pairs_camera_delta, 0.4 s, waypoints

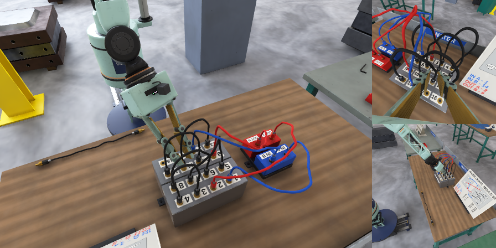R -12 92 649, 44 86 27, -72 52 -46, 27. Base. Camera 721, -3 -68 -73

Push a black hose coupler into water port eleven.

position x=+0 y=+0 z=+0 rotation rx=-0.1 ry=+0.1 rz=-0.1 grip=-27 | base forward=-1 left=+0 turn_left=+0.0
